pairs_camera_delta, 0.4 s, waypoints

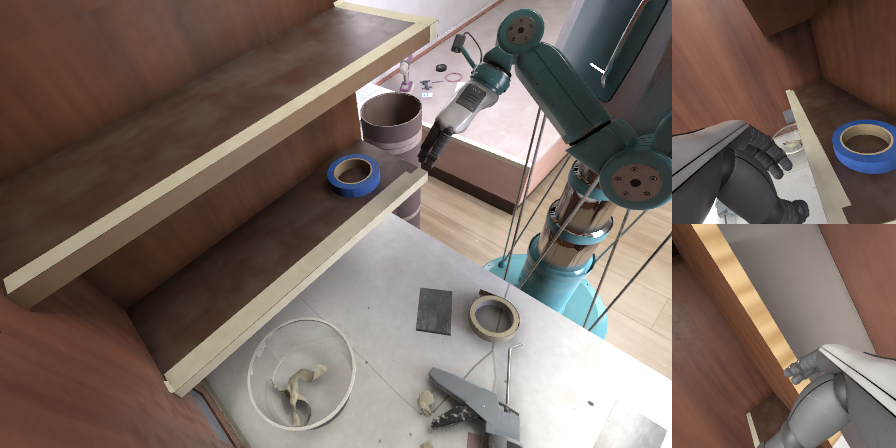R 62 -676 404, -8 92 -40, -98 -1 18, 96, tips 15 -12 123, 21 106 124, 4 106 125. L 182 -137 680, -21 56 80, 56 -60 57, 37, tips 15 -20 124, 21 -73 125, 4 -73 125. Camera 777, -16 -65 -75

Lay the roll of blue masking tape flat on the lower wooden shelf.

R: position x=+0 y=+0 z=+0 rotation rx=-0.1 ry=+0.1 rz=+0.1 | L: position x=+53 y=+17 z=-32 rotation rx=-0.5 ry=-0.1 rz=-0.2 grip=+1 thumb thumb_x=+0 thumb_y=+0 thumb_z=+0 index index_x=+0 index_y=+0 index_z=+0 middle middle_x=+0 middle_y=+0 middle_z=+0
